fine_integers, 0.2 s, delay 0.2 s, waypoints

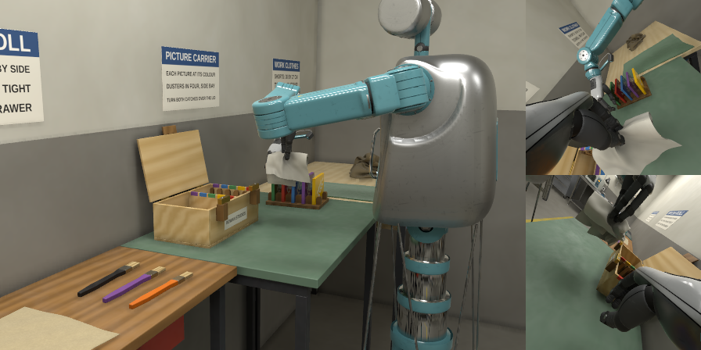R 550 -203 137, 2 9 -100, 16 98 9, 17, tips 15 31 125, 21 63 125, 4 62 126. L 446 -46 236, 1 -5 -100, -47 88 -5, 0, tips 13 -36 126, 21 -51 126, 6 -52 126. Base. Camera -145 1436 465, 41 -89 -18, -91 -42 1
55043,-20336,13743,2458,31200,1349,1688,1518,3062,12464,2106,6253,12529,426,6246,12557,44610,-4625,23637,-7659,30457,-756,49,1343,-3581,12577,2144,-5091,12584,616,-5169,12583,0,0,0

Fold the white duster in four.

55033,-20282,13727,2487,31206,1309,1625,1536,3129,12395,2105,6273,12534,423,6258,12577,41389,-7199,18637,-3483,31058,-4586,0,1876,-7301,10823,1868,-2843,11465,466,-3981,11985,-55,25,0
